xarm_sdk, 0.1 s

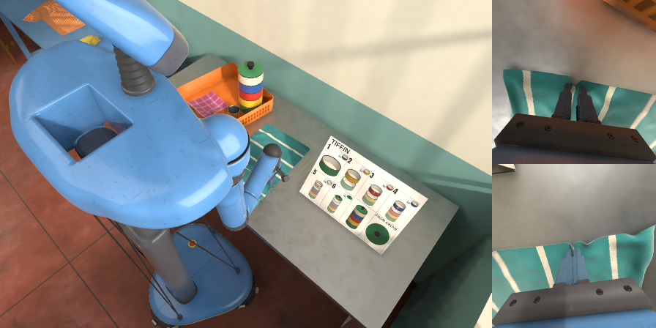R 424 -117 14, 1 0 -100, -100 -7 -1, 3. L 405 104 14, 0 0 -100, 100 8 0, 15. Base. Camera -238 -600 1298, 42 40 -81, 69 -73 -1
right.set_servo_cartesian([424.4, -116.7, 13.6, -179.5, -0.2, -85.9])
right.set_gripper_position(24)
left.set_servo_cartesian([404.6, 104.5, 13.6, 179.9, 0.0, 94.5])
left.set_gripper_position(134)
base.move(0.0, 0.0, 0.0)

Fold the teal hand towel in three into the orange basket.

right.set_servo_cartesian([423.9, -117.4, 10.3, -179.8, -0.2, -85.9])
right.set_gripper_position(38)
left.set_servo_cartesian([404.8, 104.5, 11.4, 180.0, 0.0, 94.5])
left.set_gripper_position(70)
base.move(0.0, -0.1, 0.0)
